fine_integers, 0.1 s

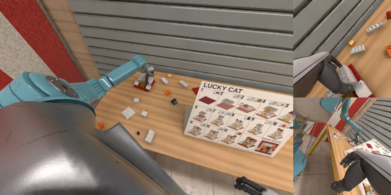R 343 -230 80, 3 17 -98, 17 97 17, 60, tips 15 10 125, 21 84 126, 4 85 125. L 556 457 49, 0 0 -100, -95 -31 0, 40, tips 16 -9 125, 15 -83 125, 7 -45 63. Base. Head 45 52. Camera 124 53 588, 43 43 -79, 71 -71 0
34322,-22972,7959,2702,31006,2707,5961,1515,955,12460,2115,8365,12564,405,8467,12539,55618,45719,4851,-25437,18429,56,3971,1574,-919,12465,1484,-8306,12511,659,-4475,6304,0,0,0,7856,9085

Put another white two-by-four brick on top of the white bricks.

34318,-22972,7970,2702,31005,2706,5958,1467,945,12461,2112,8385,12565,405,8480,12539,55689,45790,4751,-25436,18424,50,2471,1604,-1883,12438,1626,-7339,12528,660,-4432,6329,-13,17,-4,7850,9085
